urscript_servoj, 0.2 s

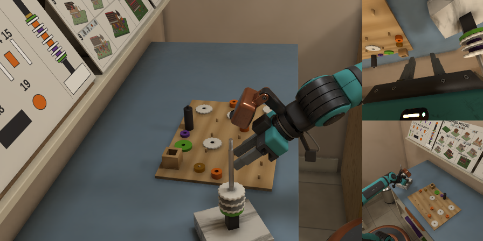R joints -29 -25 130 -35 35 48, 518 173 952, 75 4 -66, -6 100 0, 39. Camera 423 1002 1564, 22 -83 -52, -97 -22 -7
servoj([-0.5134, -0.4340, 2.2661, -0.6147, 0.6068, 0.8437])
rq_move(165)

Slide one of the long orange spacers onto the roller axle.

servoj([-0.3214, -0.3642, 2.2377, -0.3129, 0.5855, 0.4690])
